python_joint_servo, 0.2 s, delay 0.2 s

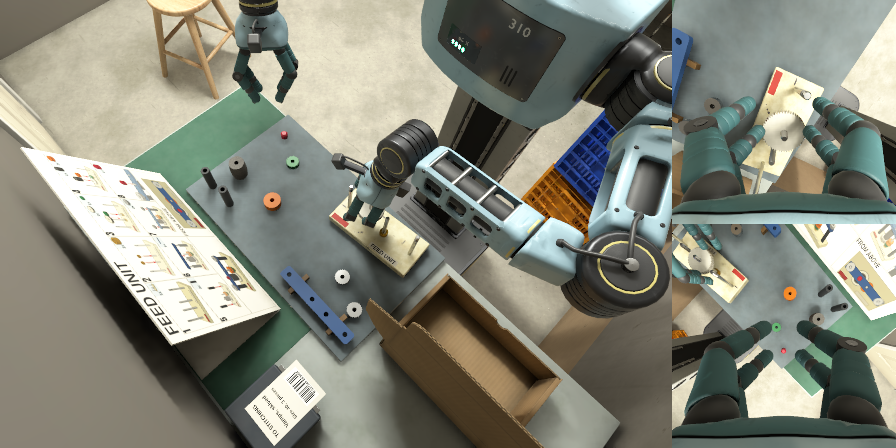R joints 57 81 -40 132 -83 84 -88, 399 -238 246, 25 28 -93, 74 -67 0, 25, tips 19 -20 131, 19 21 131, -19 21 131, -19 -21 131. L joints 84 29 -95 118 -105 73 -61, 380 -8 108, 11 -22 -97, -88 -48 1, 58, tips 19 37 131, 19 -37 131, -19 -30 132, -19 31 132. Torso joints 740. Base. Camera 673 217 847, -28 -28 -92, -73 69 1
right.servo_j([0.997, 1.412, -0.693, 2.306, -1.442, 1.470, -1.530])
right.gripper.move(0.025)
right.move_thumb(0.019, -0.020, 0.131)
right.move_index(0.019, 0.021, 0.131)
right.move_middle(-0.019, 0.021, 0.131)
right.move_ring(-0.019, -0.021, 0.131)
left.servo_j([1.472, 0.504, -1.653, 2.057, -1.826, 1.277, -1.059])
left.gripper.move(0.058)
left.move_thumb(0.019, 0.037, 0.131)
left.move_index(0.019, -0.037, 0.131)
left.move_middle(-0.019, -0.030, 0.132)
left.move_ring(-0.019, 0.031, 0.132)
torso.move(0.740)
base.move(0.000, 0.000, 0.000)

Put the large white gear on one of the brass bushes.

right.move_index(0.019, 0.022, 0.131)
left.servo_j([1.399, 0.490, -1.721, 2.017, -1.929, 1.210, -1.059])
left.gripper.move(0.059)
left.move_index(0.019, -0.038, 0.131)
left.move_middle(-0.019, -0.013, 0.128)
left.move_ring(-0.019, 0.014, 0.128)
